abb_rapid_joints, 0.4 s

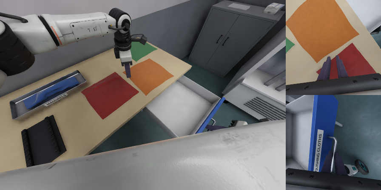R joints 45 112 -115 122 -142 -8 -77, 216 -410 754, 48 31 -82, -69 -45 -57, 12. L joints 97 2 -103 60 -81 81 -32, 559 -2 922, 7 1 -100, -100 -3 -7, 20. Torso joints 352. Base. Head -10 56. Camera 140 -13 1309, 55 -10 -83, -17 -98 0
T_ROB_R: MoveAbsJ [45.2,111.7,-114.8,122.5,-141.9,-8.4,-77.1], vmax, fine, tool0;
T_ROB_R: g_MoveTo 11.7;
T_ROB_L: MoveAbsJ [97.4,2.1,-102.9,59.9,-80.8,81.1,-31.6], vmax, fine, tool0;
T_ROB_L: g_MoveTo 19.9;
Set_torso [352.4];
Set_base [0.0,0.0,0.0];
Set_head [-10.1,55.9];

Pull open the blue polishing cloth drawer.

T_ROB_R: MoveAbsJ [44.2,112.6,-115.5,121.8,-142.1,-10.3,-77.3], vmax, fine, tool0;
T_ROB_R: g_MoveTo 0.0;
T_ROB_L: MoveAbsJ [97.4,2.2,-102.9,60.0,-80.8,81.1,-31.5], vmax, fine, tool0;
Set_head [-10.1,55.8];
